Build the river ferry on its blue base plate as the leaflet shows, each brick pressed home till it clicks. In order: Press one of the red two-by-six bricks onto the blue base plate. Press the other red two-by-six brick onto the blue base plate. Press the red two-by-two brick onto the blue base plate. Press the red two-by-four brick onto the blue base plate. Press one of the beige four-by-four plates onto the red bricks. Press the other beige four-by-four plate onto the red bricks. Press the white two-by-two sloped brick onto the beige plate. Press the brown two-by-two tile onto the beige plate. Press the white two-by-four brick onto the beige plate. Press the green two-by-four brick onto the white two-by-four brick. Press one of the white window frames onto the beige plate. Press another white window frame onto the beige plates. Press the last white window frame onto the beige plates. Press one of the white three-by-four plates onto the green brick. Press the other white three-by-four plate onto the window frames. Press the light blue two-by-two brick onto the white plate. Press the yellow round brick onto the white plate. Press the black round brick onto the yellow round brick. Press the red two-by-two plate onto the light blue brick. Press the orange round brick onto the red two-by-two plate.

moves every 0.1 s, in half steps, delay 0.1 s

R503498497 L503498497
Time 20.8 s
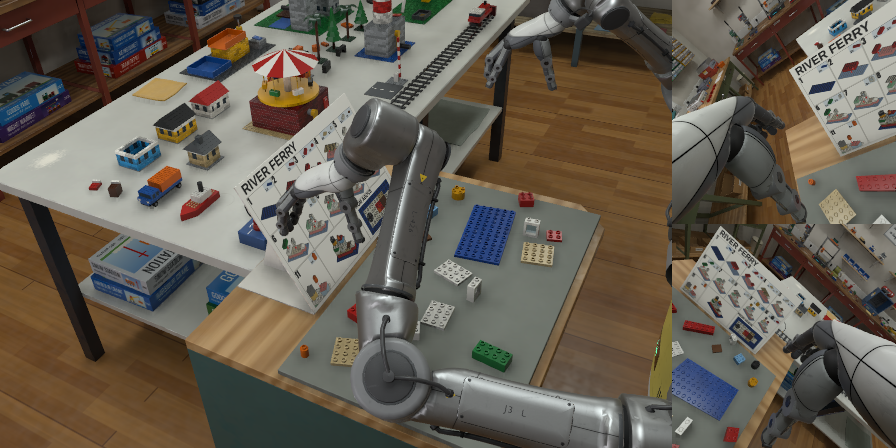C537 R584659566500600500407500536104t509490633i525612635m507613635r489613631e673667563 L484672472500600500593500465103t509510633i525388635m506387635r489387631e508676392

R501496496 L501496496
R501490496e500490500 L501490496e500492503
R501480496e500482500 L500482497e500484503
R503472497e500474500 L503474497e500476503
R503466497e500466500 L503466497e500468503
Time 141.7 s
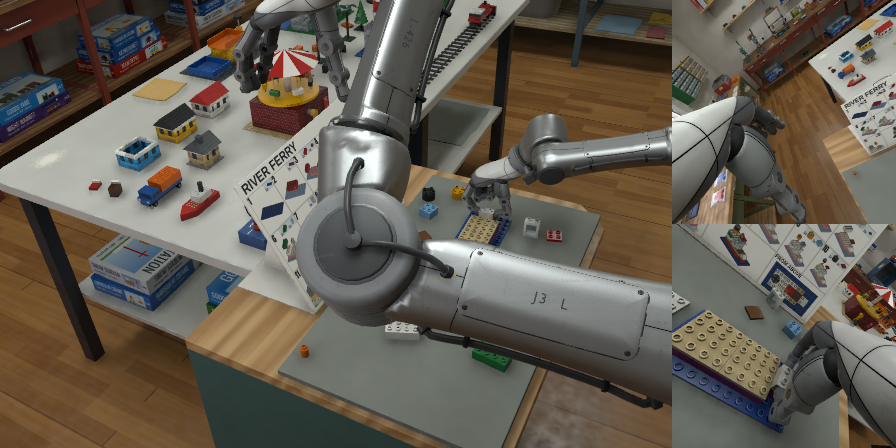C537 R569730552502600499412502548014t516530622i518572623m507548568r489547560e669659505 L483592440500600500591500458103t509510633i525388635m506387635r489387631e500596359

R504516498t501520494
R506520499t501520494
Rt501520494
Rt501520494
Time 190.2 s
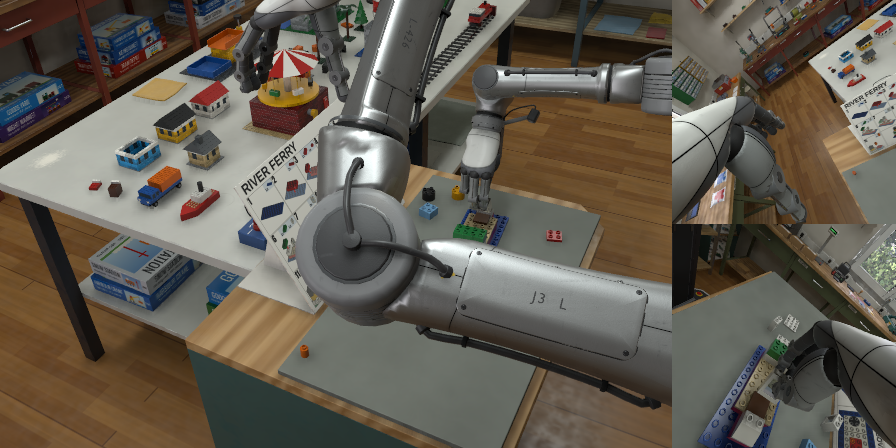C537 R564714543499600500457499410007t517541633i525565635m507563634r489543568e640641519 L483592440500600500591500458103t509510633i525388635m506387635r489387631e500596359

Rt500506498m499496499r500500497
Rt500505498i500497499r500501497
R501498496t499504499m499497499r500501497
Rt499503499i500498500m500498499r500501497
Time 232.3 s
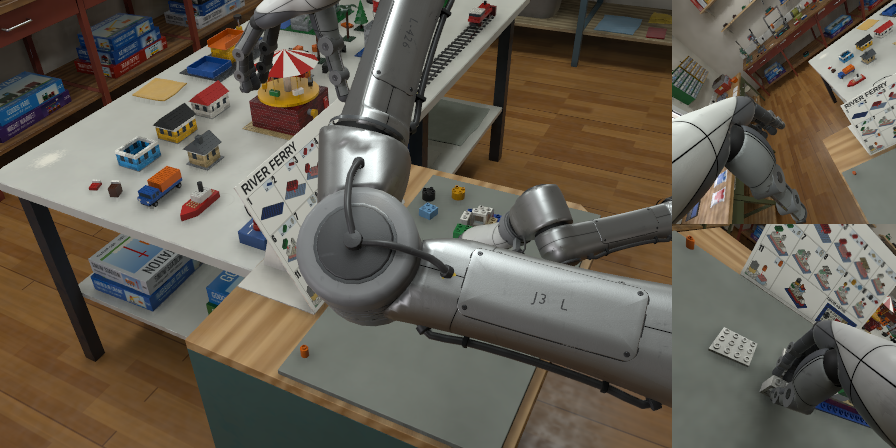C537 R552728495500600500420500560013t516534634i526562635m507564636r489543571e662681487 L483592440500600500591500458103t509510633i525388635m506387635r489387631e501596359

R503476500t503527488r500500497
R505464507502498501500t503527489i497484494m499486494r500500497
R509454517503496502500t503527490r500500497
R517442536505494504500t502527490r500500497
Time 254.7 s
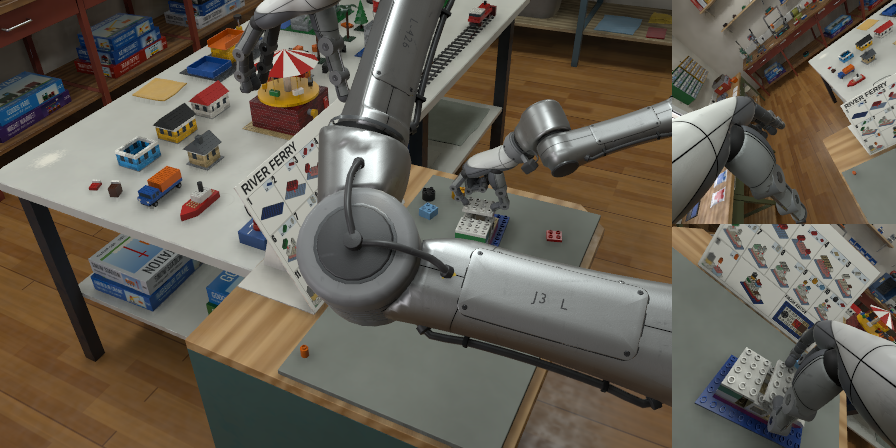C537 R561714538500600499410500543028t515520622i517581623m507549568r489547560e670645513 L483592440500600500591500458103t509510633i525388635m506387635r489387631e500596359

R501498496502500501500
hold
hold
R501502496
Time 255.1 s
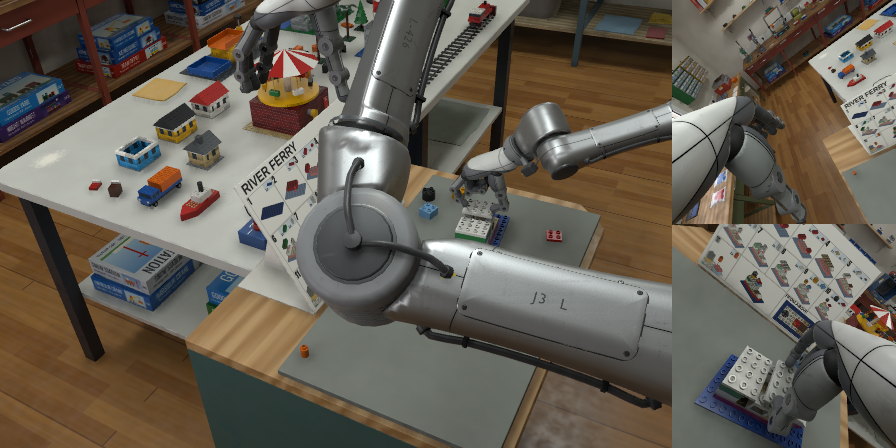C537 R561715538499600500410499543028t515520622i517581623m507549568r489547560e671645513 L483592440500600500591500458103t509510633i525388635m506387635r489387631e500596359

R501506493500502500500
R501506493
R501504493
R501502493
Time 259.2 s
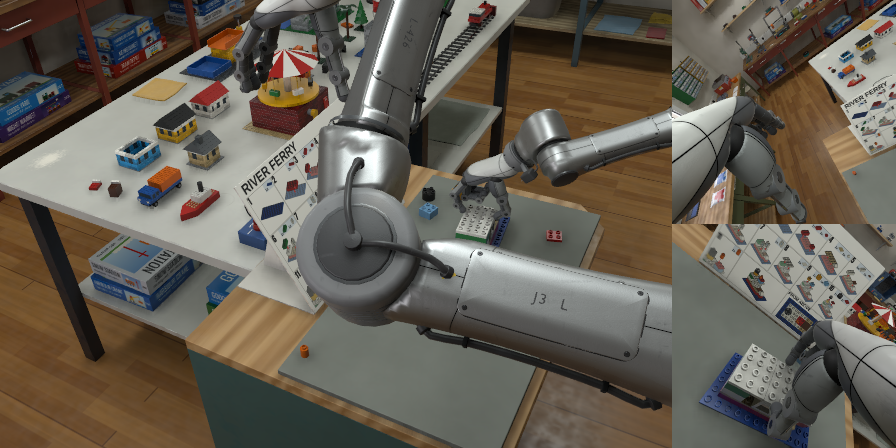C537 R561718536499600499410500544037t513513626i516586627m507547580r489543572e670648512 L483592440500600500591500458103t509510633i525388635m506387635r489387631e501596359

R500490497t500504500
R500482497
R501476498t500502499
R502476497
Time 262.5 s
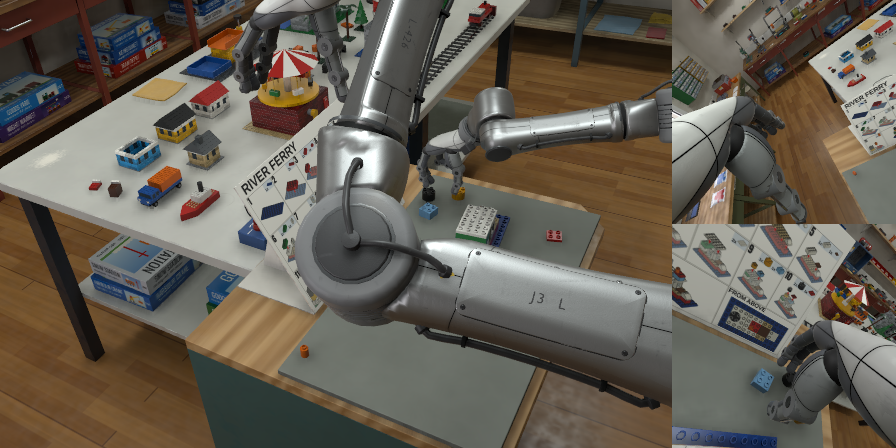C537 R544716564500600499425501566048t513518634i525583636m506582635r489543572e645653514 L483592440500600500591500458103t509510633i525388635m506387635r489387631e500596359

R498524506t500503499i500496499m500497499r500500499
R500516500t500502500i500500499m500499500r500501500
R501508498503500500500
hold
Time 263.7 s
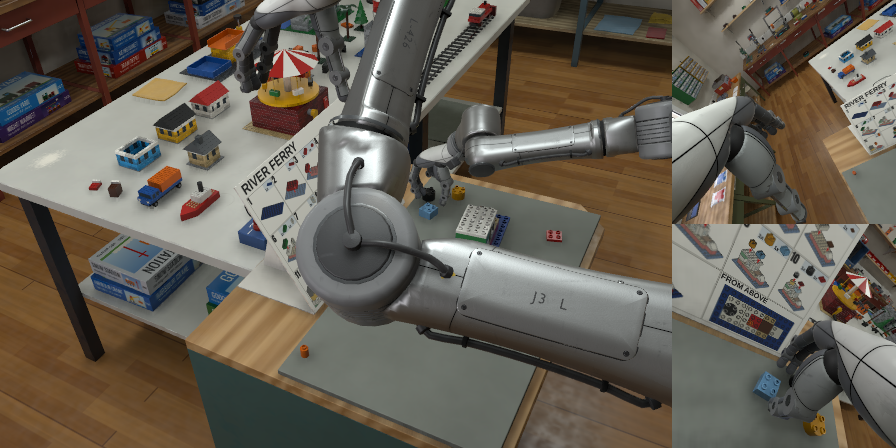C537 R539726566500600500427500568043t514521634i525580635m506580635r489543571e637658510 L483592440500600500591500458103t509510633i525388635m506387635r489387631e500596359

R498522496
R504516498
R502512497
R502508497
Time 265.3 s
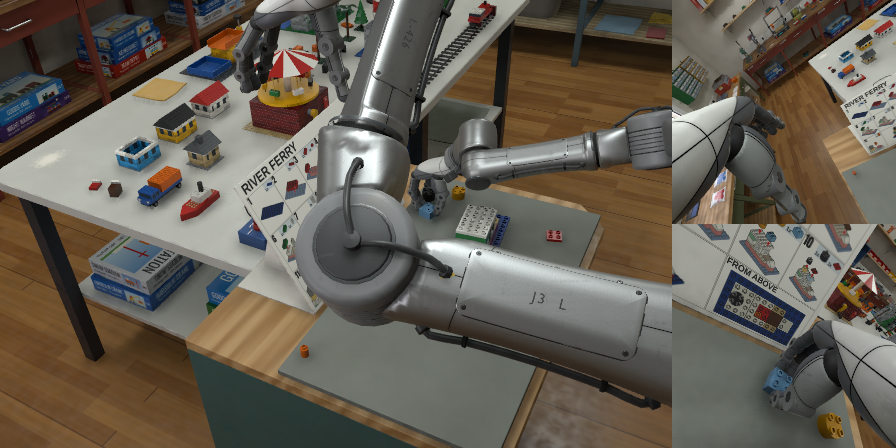C537 R538733566500600500427500568026t515530634i525572635m506572635r489543568e633661508 L483592440500600500591500458103t509510633i525388635m506387635r489387631e500596359

R506460492500498500500t503529490i499485496r500500497e512480514
R512452484500496500500t503529490r500501497e524474519
R528438468500490497500t503529490r500501497
R541428451499482494500t503529489r500501497
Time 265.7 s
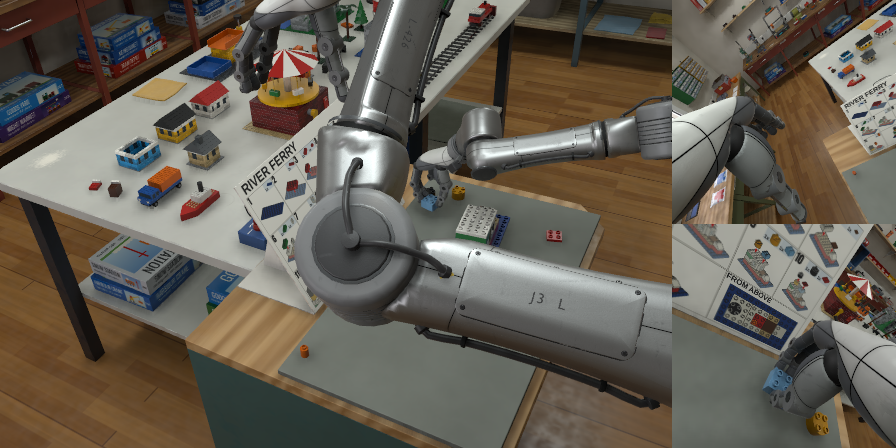C537 R540725564500600501426500567026t515530634i526572635m506572635r489544564e638658510 L483592440500600500591500458103t509510633i525388635m506387635r489387631e500596359

R559428435501476493500t503529489
R569434425500472490500t503529489r500501498
R570450420500472490500t503529489
R563464427500474490500t502529489m500486494r500502499
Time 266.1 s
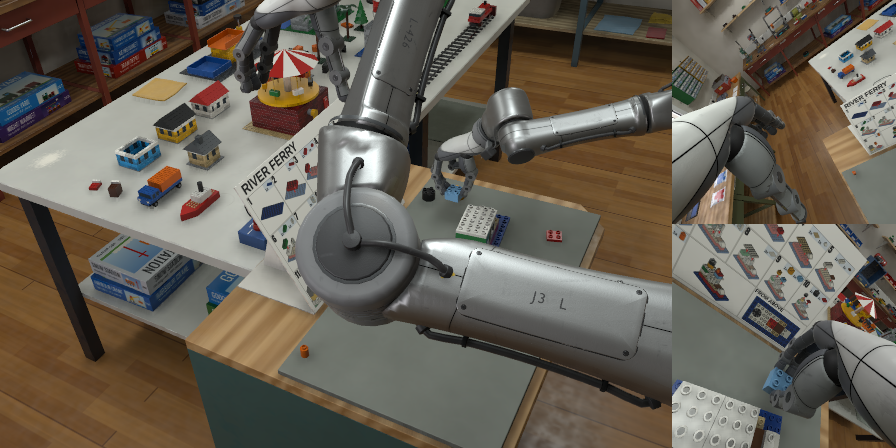C537 R552711551505600503415503553026t515530634i526572636m506572635r489545561e655648515 L483592440500600500591500458103t509510633i525388635m506387635r489387631e500596359

R550484443499478492500t502529489
R535498459498484493500t502529489
R521510476t502529489
R510514487498496499500t502529489
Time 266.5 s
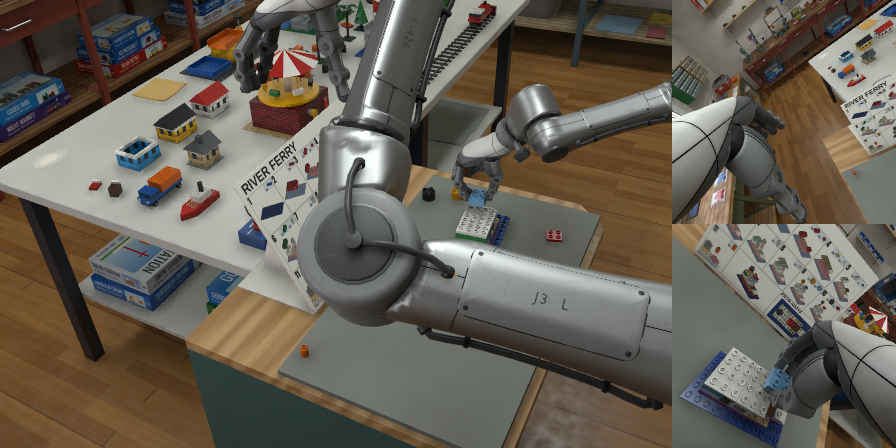C537 R562708541510599505409507541026t515530634i526572636m508572635r489547560e666640516 L483592440500600500591500458103t509510633i525388635m506387635r489387631e500596359

R504510495t502529490
Rt502529490
Rt503529489
Rt503529489
R501498496t503529489
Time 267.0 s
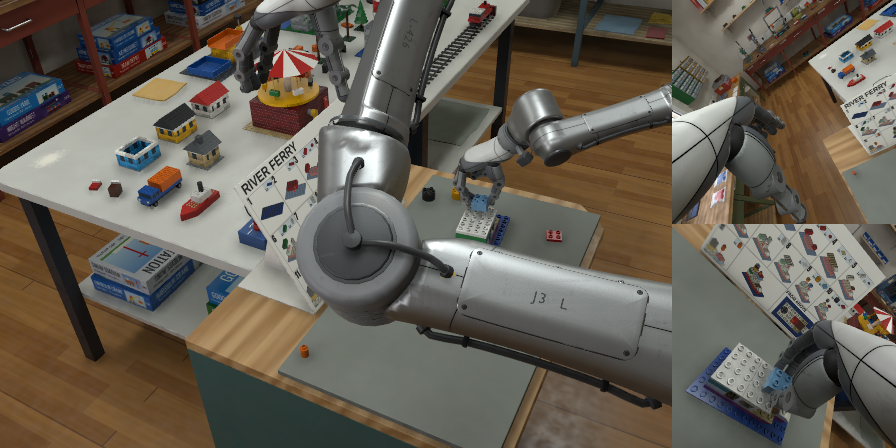C537 R562711540510599504409507540026t515530634i526572636m508572635r489547560e667640516 L483592440500600500591500458103t509510633i525388635m506387635r489387631e500596359

R501504496t503529489
R501510496498502499500t503529489
R501510498t503529489
R501504498t503529490
R506502499500500503500t503529490
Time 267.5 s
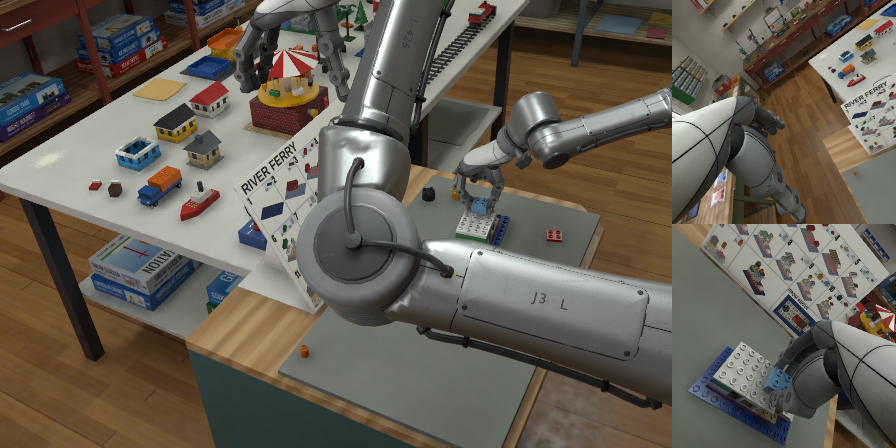C537 R562712540510599503409508541026t515530634i526572636m508572635r489547560e666642516 L483592440500600500591500458103t509510633i525388635m506387635r489387631e500596359

R510500500499500507500t503529490
R512502501496500512500t503529489
R510504500494500513500t503529489i497485495
R507508498496500512500t503529489
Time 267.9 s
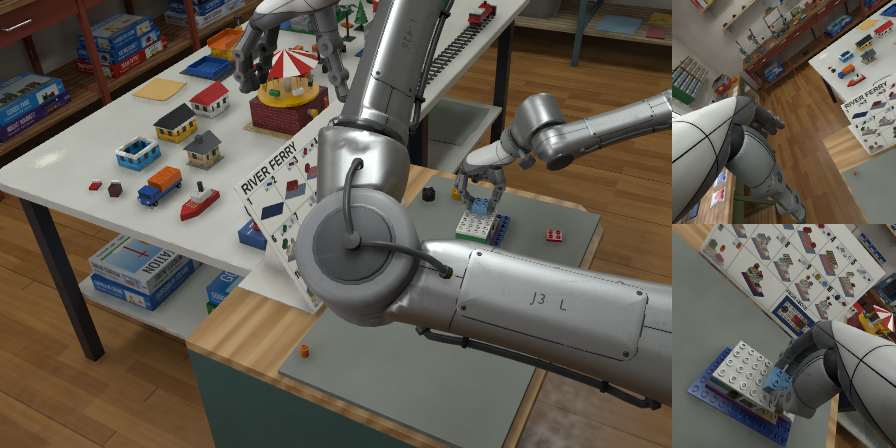C537 R563713540506600502409504541026t515530634i526572636m508572635r489547560e669642515 L483592440500600500591500458103t509510633i525388635m506387635r489387631e500596359

R507512498497500508500t503529490
R507518498t503529490
R507522498t503529490
R507520498t503528490
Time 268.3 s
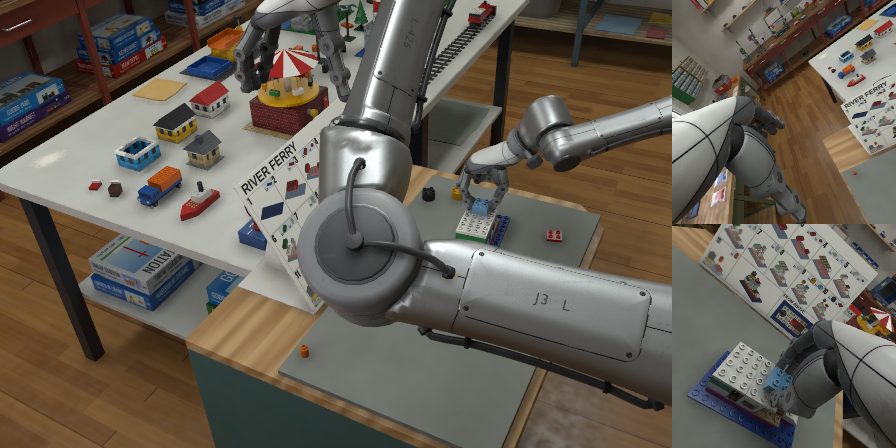C537 R563714540499600499409499541026t515531634i525573635m507572635r489547560e672643514 L483592440500600500591500458103t509510633i525388635m506387635r489387631e500596359

R507518498t503528490
Rt503529490
Rt503529490
Rt502523493i499488497m499488497
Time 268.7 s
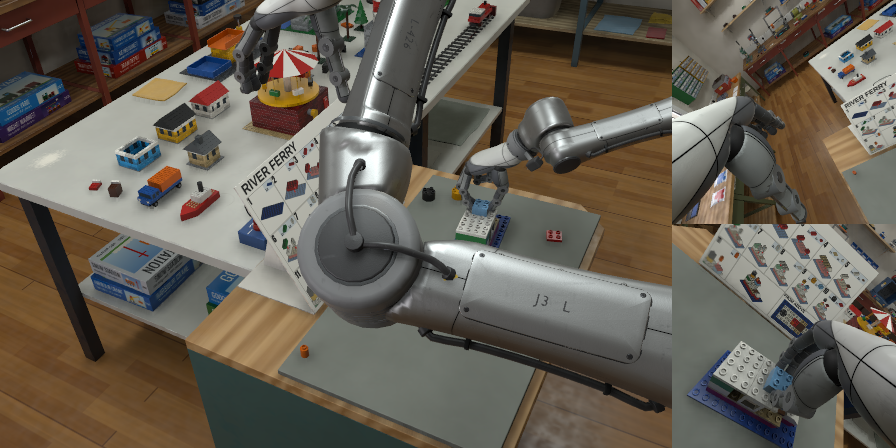C537 R563714540499600500409499541025t515531634i525572635m507572634r489547560e672643513 L483592439500600500591500458103t509510633i525388635m506387635r489387631e501596359

R504512498t501509498i500495499m500495499
R504506498500500500500t500499500i499500500m501500500
R502502497i499501500m500501500
R502496497
Rt500499500i500501500m499501500
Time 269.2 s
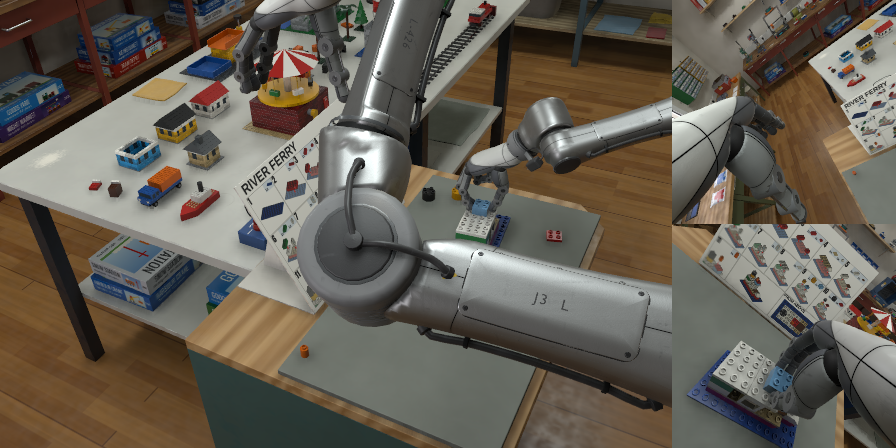C537 R563714540499600500409499540029t515529634i525574635m508574635r489547560e672643513 L483592440500600500591500458103t509510633i525388635m506387635r489387631e501596359

Rt500498500i500503500m500502500
Rt500497500i500503500m500503500
R501496496
R500496497t500497500r500499503
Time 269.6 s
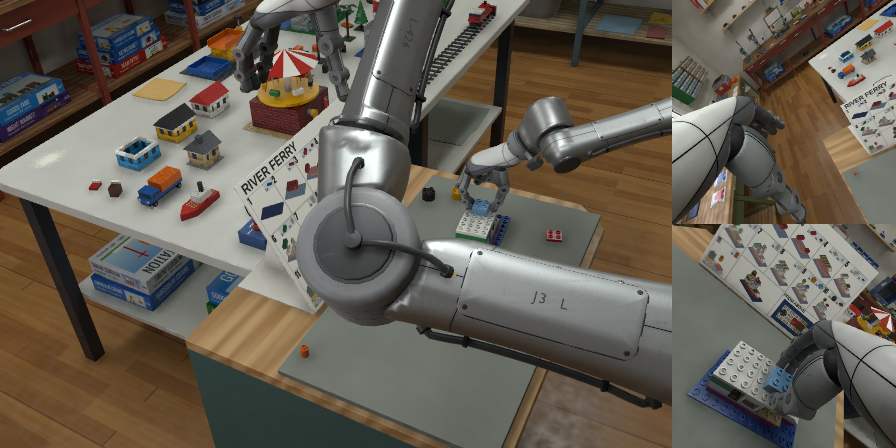C537 R564714540499600500409499541033t515527634i525577635m508576635r489547560e672643513 L483592440500600500591500458103t509510633i525388635m506387635r489387631e500596359

R500488497i501499500m499500500r500499506
R501478498
R502468501r500499506
R500464510500502500500t500498500i500502500m500502500r500498505
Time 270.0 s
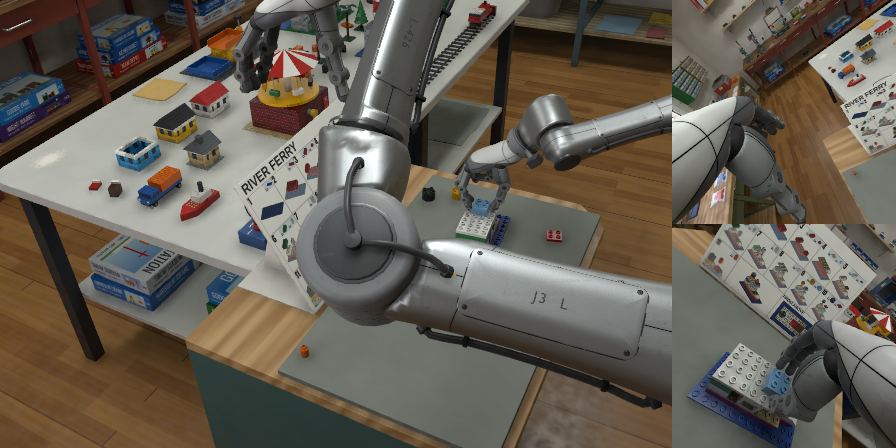C537 R563712540499600500409499540036t514524634i526577635m507577635r489546566e672642514 L483592440500600500591500458103t509510633i525388635m506387635r489387631e500596359

R496472538500504500500t499497500i500504500m500503500
R495484568500508500500r500499502
R491502592500510500500
R490514607501510498500r500500501
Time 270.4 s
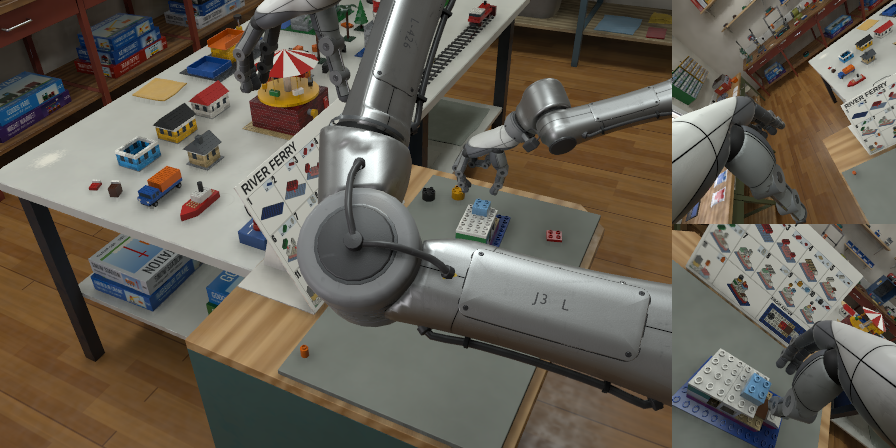C537 R563707548499600499410499543042t514522634i526580635m507580635r489544570e670638516 L483592440500600500591500458103t509510633i525388635m506387635r489387631e500596359

R489522611503510500500
R491530608503512500500
R492534591503510500500
R494538569503508500500
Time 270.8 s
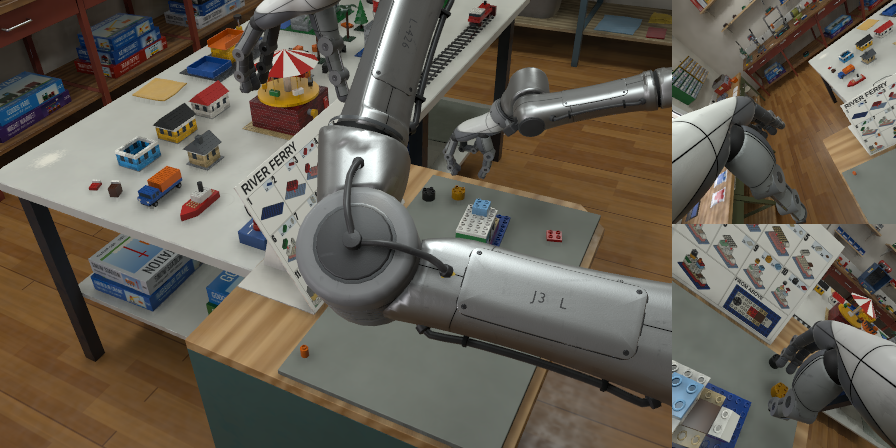C537 R560712571500600499413500550043t514521634i526580635m507580635r489544571e658639518 L483592440500600500591500458103t509510633i525388635m506387635r489387631e500596359

R497534546
R499530527503504500500
R501522511
R500516503
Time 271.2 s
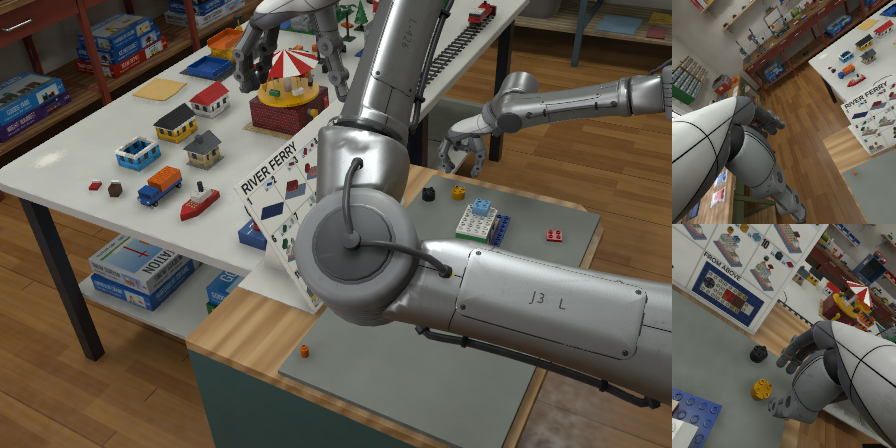C537 R559720583500600499415500553043t514521634i526580635m507580635r489544571e648643518 L483592440500600500591500458103t509510633i525388635m506387635r489387631e500596359

R501508498
hold
hold
hold
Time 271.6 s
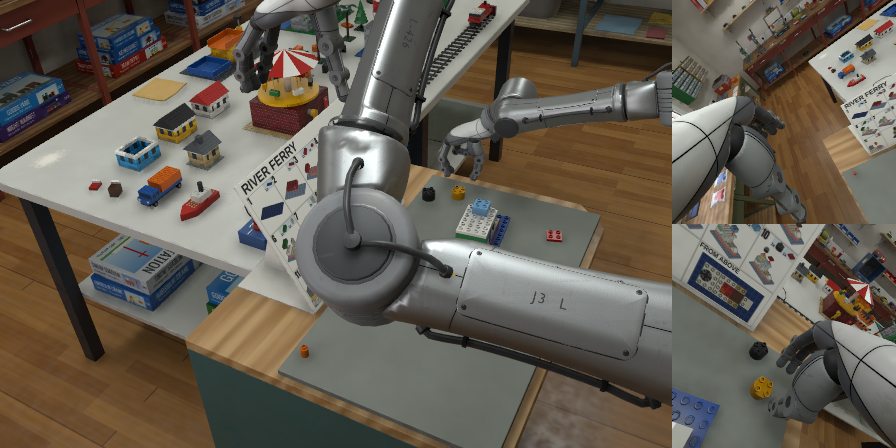C537 R559723584500600500416500554043t514521634i526580635m507580635r489544571e646645517 L483592440500600500591500458103t509510633i525388635m506387635r489387631e500596359

R499504492
R496514489502498501500
R496524486
R496528489500498500500
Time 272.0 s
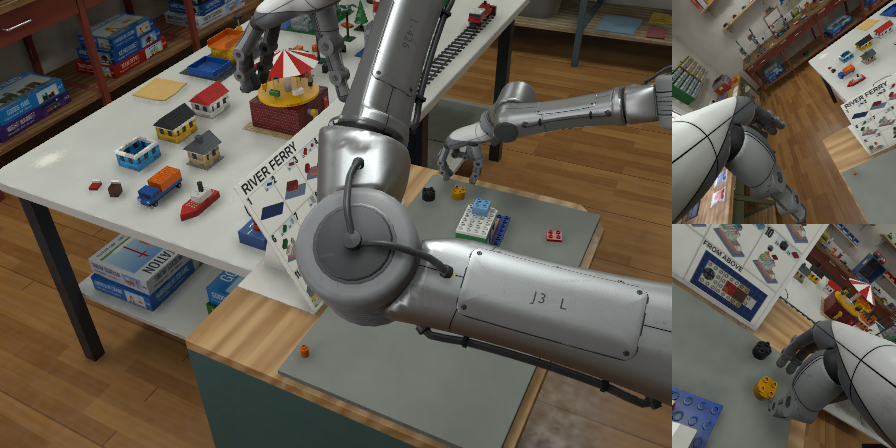C537 R558725583500600500415500553043t514521634i526580635m507580635r489544571e646646517 L483592440500600500591500458103t509510633i525388635m506387635r489387631e500596359

R498526493
R499520494
R502514497
R502510497
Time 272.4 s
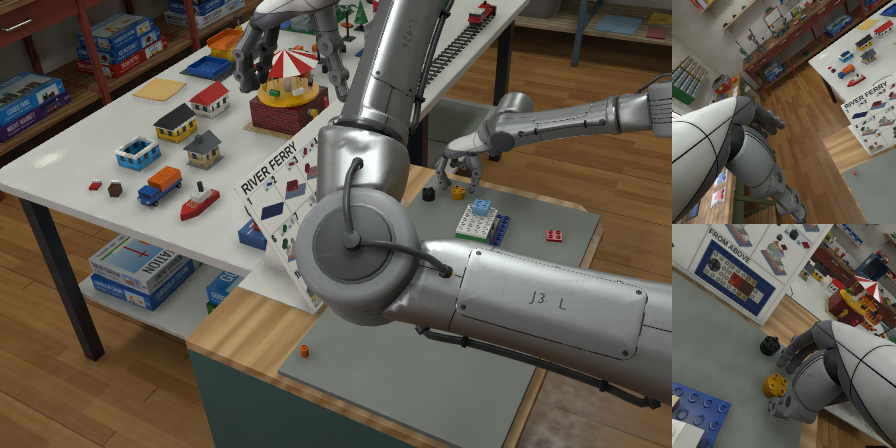C537 R558731582500600500415500552043t514521634i526580635m507580635r489544571e643649515 L483592440500600500591500458103t509510633i525388635m506387635r489387631e500596359

R501506496
R501504496t500501500i500498500m500499500
Rt501505500i500495500m500495500
R501500496t501508500i500492500m500492500
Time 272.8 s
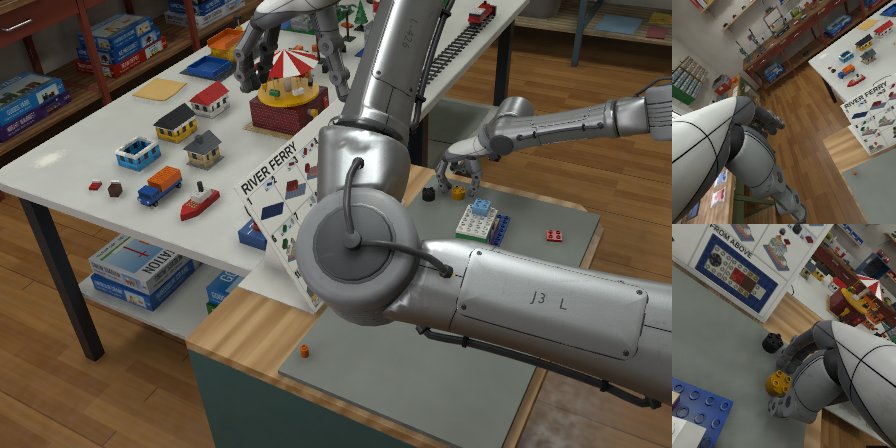C537 R558733582500600500415500552042t514522634i526579635m507580635r489544571e642651515 L483592440500600500591500458103t509510633i525388635m506387635r489387631e500596359

Rt502510500i500490500m500490500
Rt502510500i500489500m500489500
Rt500503500m500496500
R502496497t500509497i499497498m500496497r500500499
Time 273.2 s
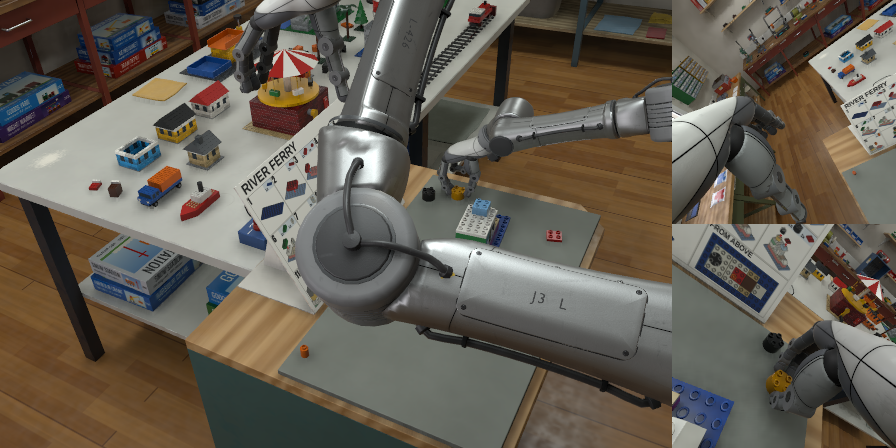C537 R558733582500600500415500552025t515529635i526570636m507571636r489544571e642651515 L483592440500600500591500458103t509510633i525388635m506387635r489387631e500596359

Rt502521493i498493496m500492495r500500497
Rt503530489i497489495m499488494
R501494496t502527490r500500497
R501486496t502527491i498485496m499486495r500500497
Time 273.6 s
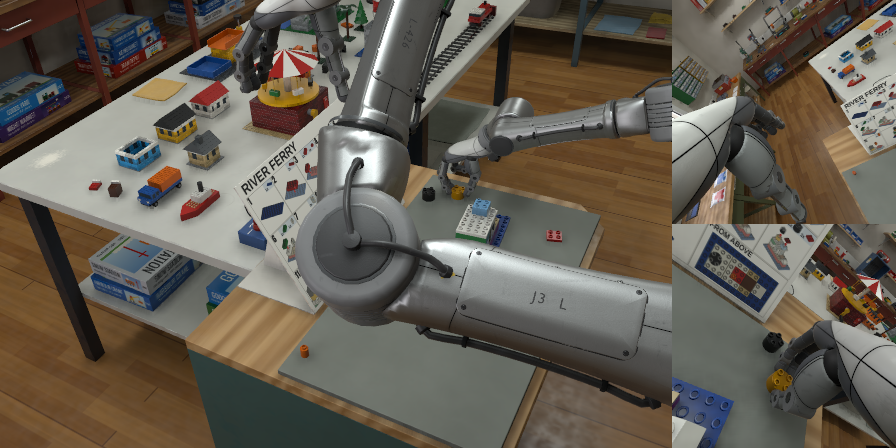C537 R558733582500600500415500552023t515531633i526571635m506571635r489544569e642651515 L483592440500600500591500458103t509510633i525388635m506387635r489387631e500596359

R502474494t502526491m500486495r500500497
R501462488t502526491r500500497e513480510
R500452480t502527491r500501497
R501440460500498500500t502527490r500501497
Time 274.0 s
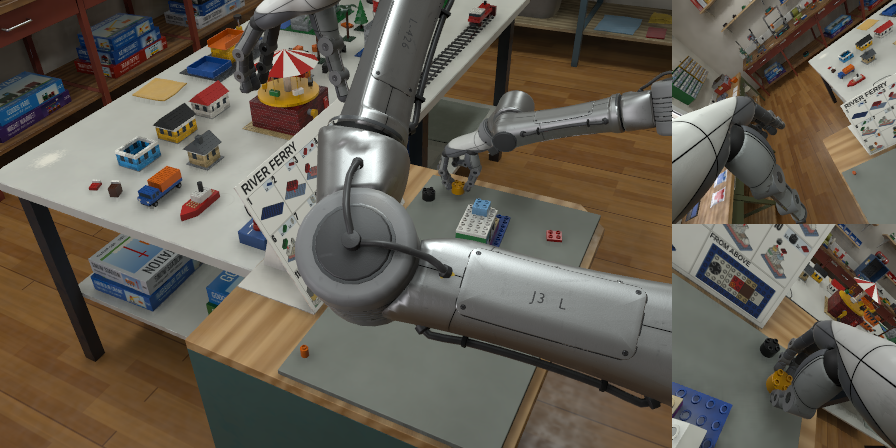C537 R558728581500600500415500552023t515531633i526570635m506571635r489544565e645648516 L483592440500600500591500458103t509510633i525388635m506387635r489387631e500596359

R501432437500494500500t502527490r500501497
R501430414500494500500t502527490r500501497
R499432398499494502500t502527490
R499442388497492500500t502527490r500501499
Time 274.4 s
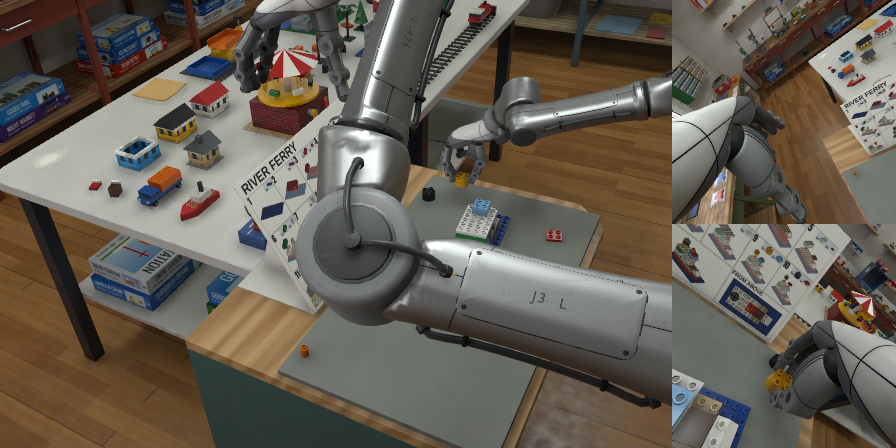C537 R558714568500600501413499550023t515531633i526570635m506571635r489545561e656643517 L483592440500600500591500458103t509510633i525388635m506387635r489387631e500596359

R499452382497492500500t502527490r500501499
R498464379498492499500t502527490
R497474378498492499500t502527490
R498490389497492500500t502527490
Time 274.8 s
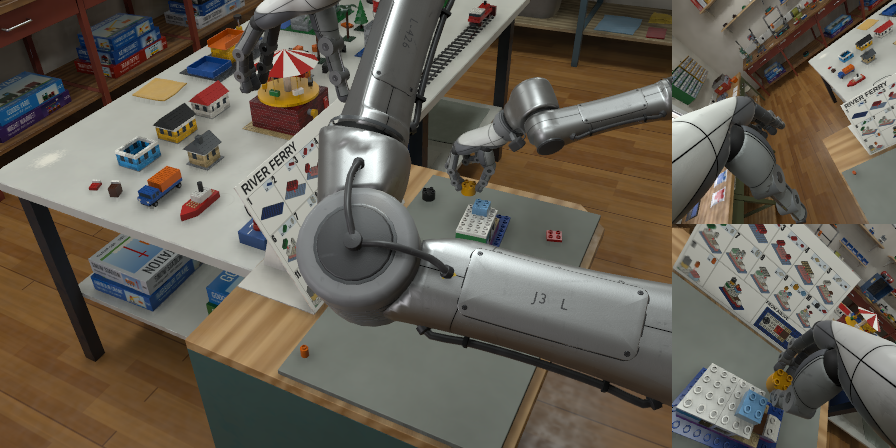C537 R557705544500600502411499545023t515531633i526570635m506571635r489546560e666640516 L483592440500600500591500458103t509510633i525388635m506387635r489387631e500596359

R499506405497492500500t502527490
R499520433t501527490
R500526462t501526490
R501526483t501526490
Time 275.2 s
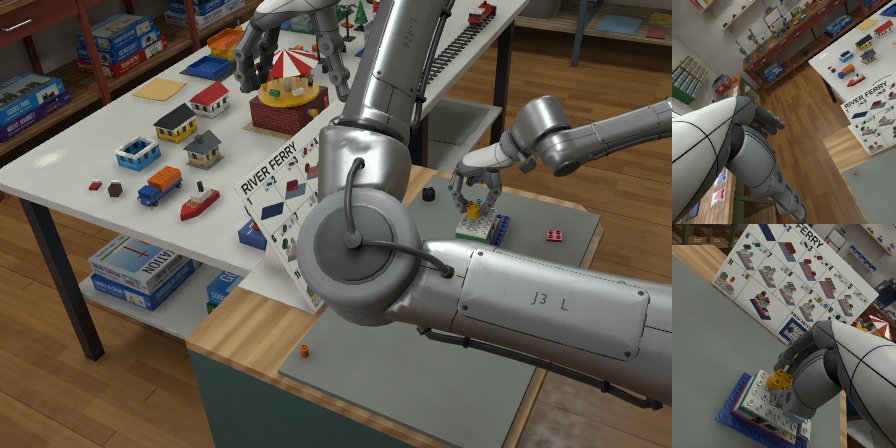C537 R557707527499600501409499542023t515531633i526570635m506571635r489546560e669645514 L483592440500600500591500458103t509510633i525388635m506387635r489387631e500596359

R502520491t501526490
R501510496500498500500t501526491
Rt501526491
Rt501526491
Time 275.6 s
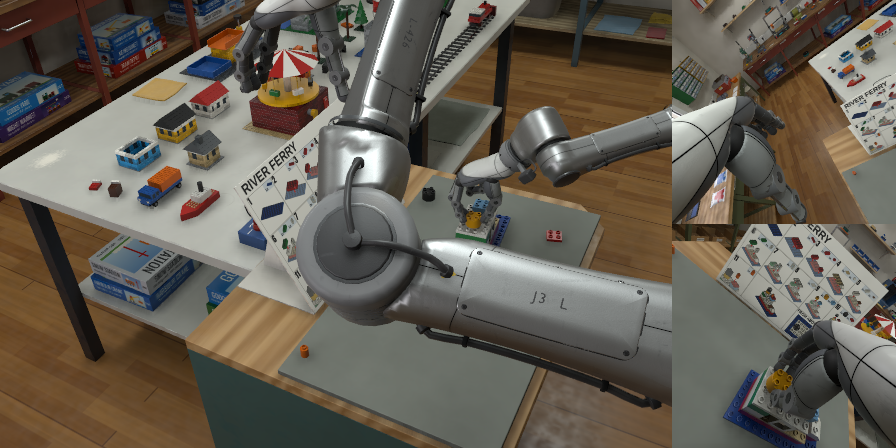C537 R557711526500600500409499541023t515531633i526570635m506571635r489546560e669648512 L483592440500600500591500458103t509510633i525388635m506387635r489387631e500596359

Rt501527491
Rt501527491
R502502497500498500500t501527491
R502506497t501527490
R501506498500498500500t501527490
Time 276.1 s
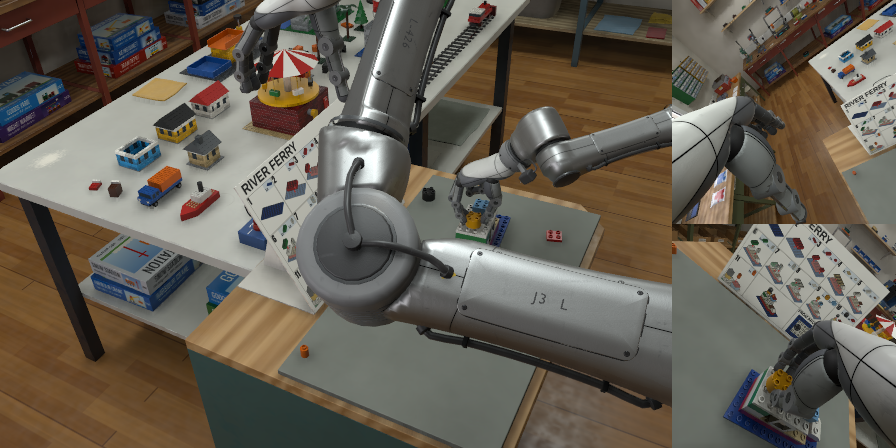C537 R557712526500600500408500540023t515531633i526570635m506570635r489546560e669648512 L483592440500600500591500458103t509510633i525388635m506387635r489387631e500596359

R500504497t501527490
R500504497t501527490
R502504497t501527490
R502502497t501527490
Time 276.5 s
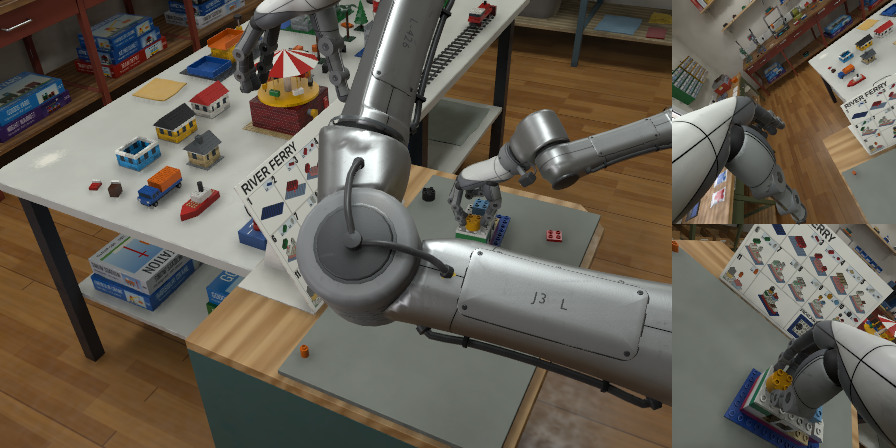C537 R557713526500600500408500540023t515531633i526570635m506570635r489546560e668649512 L483592440500600500591500458103t509510633i525388635m506387635r489387631e500596359

R502504497t501526490
R504508498t501526490
R504512498t501526491
R506516499500500500500t500526491
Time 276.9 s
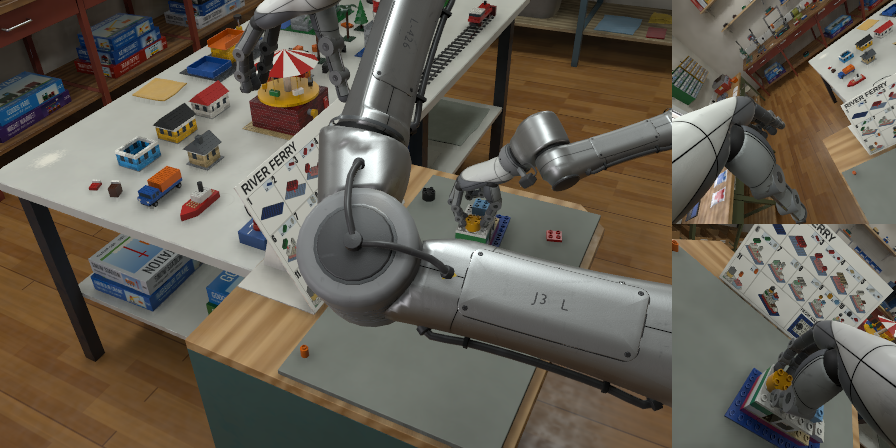C537 R557713526499600500408499540023t515531633i526570635m506571635r489546560e668649512 L483592440500600500591500458103t509510633i525388635m506387635r489387631e500596359

R507520498t500526491
Rt500526491
Rt500526491
R506516499t500526491i497485495
Rt500526491
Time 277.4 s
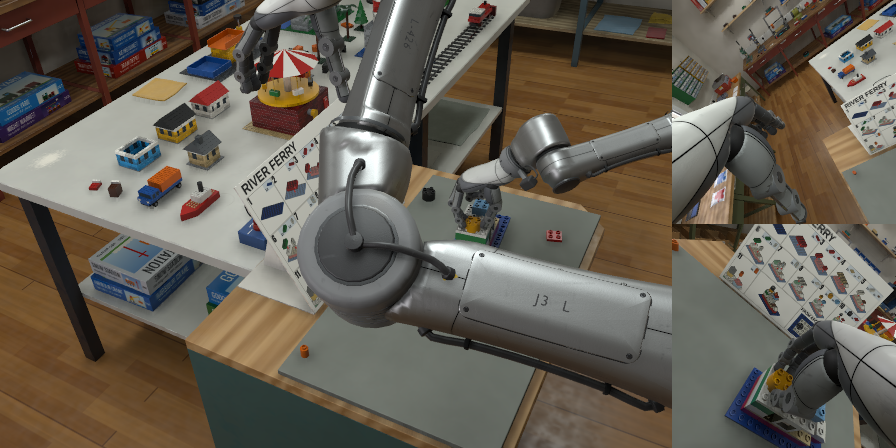C537 R557714526498600501408498539023t515531633i526570635m506570635r489546560e669650511 L483592440500600500591500458103t509510633i525388635m506387635r489387631e501596359

Rt500520494i498489496m500490496
R504510498t500507498i499496499m500496499
R504504498500500500500t500499500i500500501m500500501
R502500497i500501500m500501500
R501496496
R501496496t500499500i500501500m500501500
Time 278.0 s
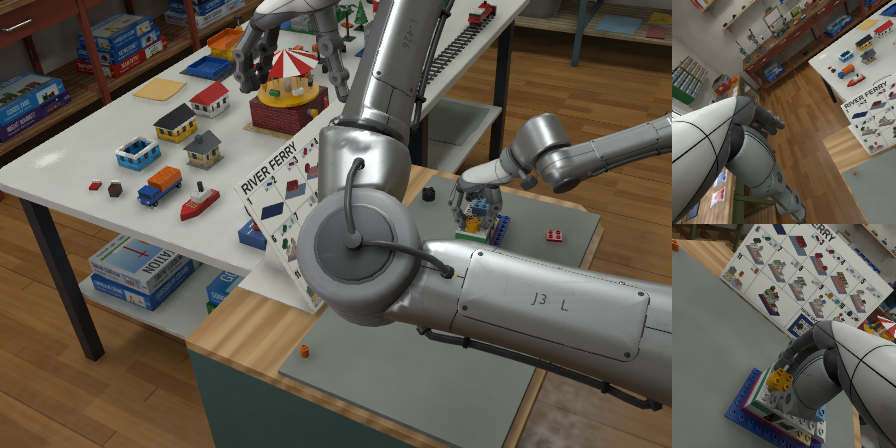C537 R557714526498600500408498539026t515529633i527571636m506572636r489546560e669650511 L483592440500600500591500458103t509510633i525388635m506387635r489387631e501596359

Rt500498500i500503500m500503500
Rt500497500
hold
R500494497r500498504
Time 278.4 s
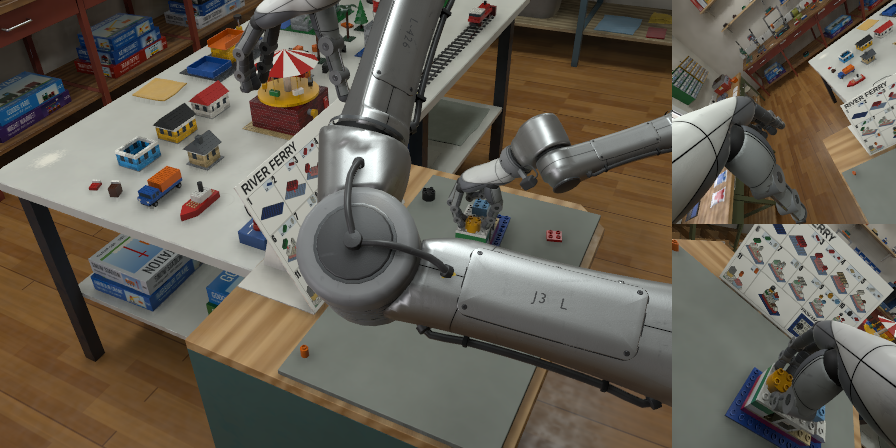C537 R557714526498600500408498539031t515528633i527574635m506575635r489546560e669650511 L483592440500600500591500458103t509510633i525388635m506387635r489387631e500596359

R501486498t500499501i499501500r500499505
R501476498r500500507
R500466503r500499506
R496462515t500498500i500502500m501503500r500499505
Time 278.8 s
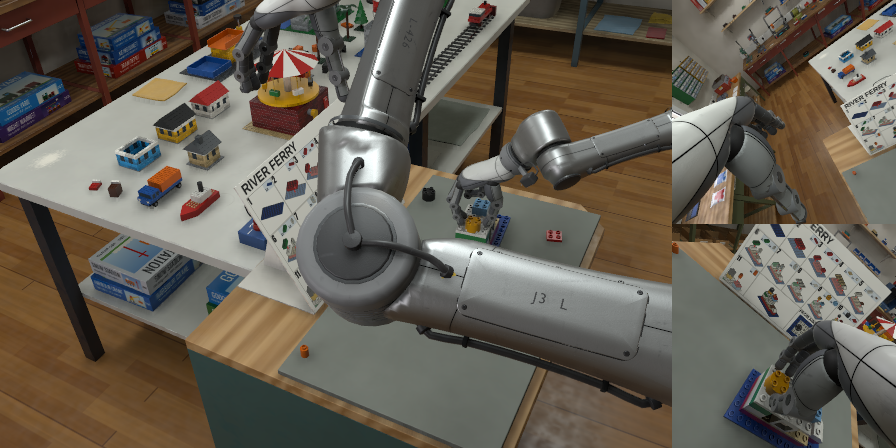C537 R557712526498600500408498539034t514526634i526576635m506575635r489545565e669649512 L483592440500600500591500458103t509510633i525388635m506387635r489387631e500596359

R490470545t499496500i500504500m501505500r500498504
R481486576
R474496601
R472504610
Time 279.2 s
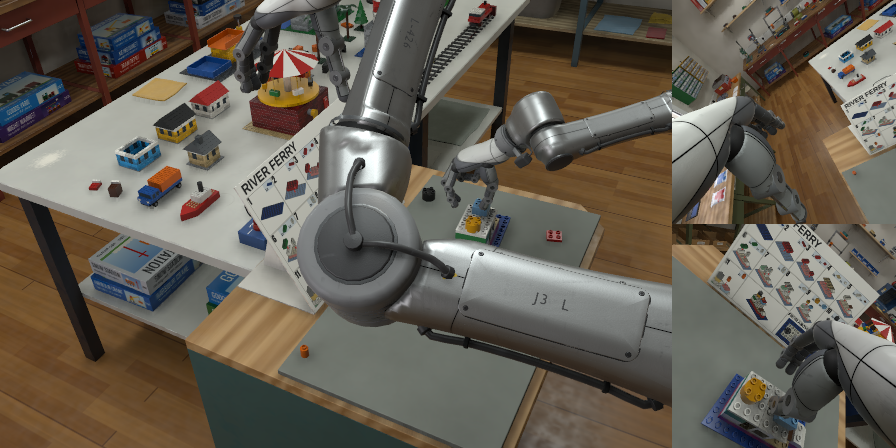C537 R554707535499600500408499539040t514523634i526579635m507579635r489543571e666643515 L483592440500600500591500458103t509510633i525388635m506387635r489387631e500596359

R471510615
R471516615501498498500
R472522613
R472526610
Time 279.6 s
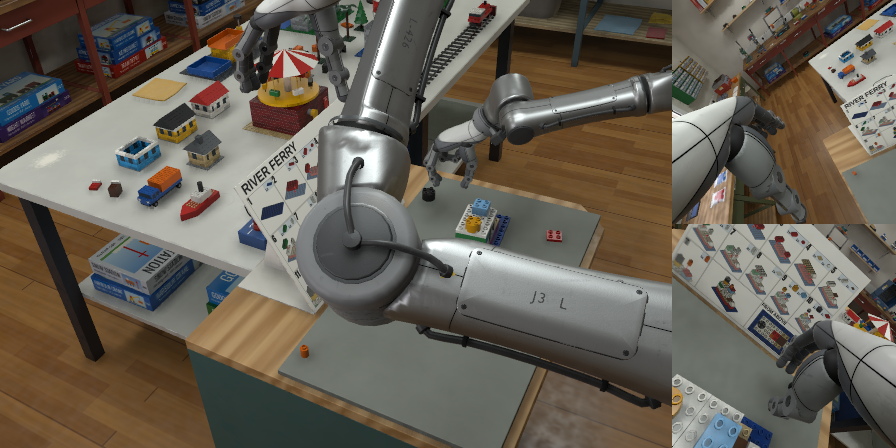C537 R548710559499600499408500539042t514522634i526580635m507580635r489543571e653640519 L483592440500600500591500458103t509510633i525388635m506387635r489387631e500596359

R476532595
R479534578
R488534551
R493528528
